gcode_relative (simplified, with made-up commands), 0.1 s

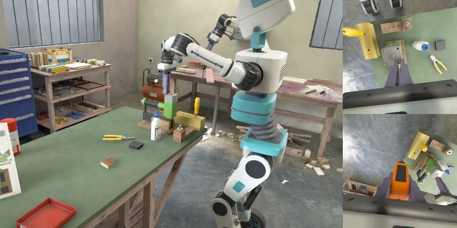R 428 -195 1166, 42 7 -91, -17 99 0, 42. L 524 92 999, 0 0 -100, 5 100 0, 8. Base. Camera -213 1430 1429, 43 -83 -35, -88 -48 5

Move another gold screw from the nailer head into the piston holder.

T1 G91 G1 X0.0 Y0.0 Z0.0 A0.0 B0.0 C0.0 S31.9
T2 G91 G1 X0.0 Y0.0 Z0.0 A0.0 B0.0 C0.0 S6.9
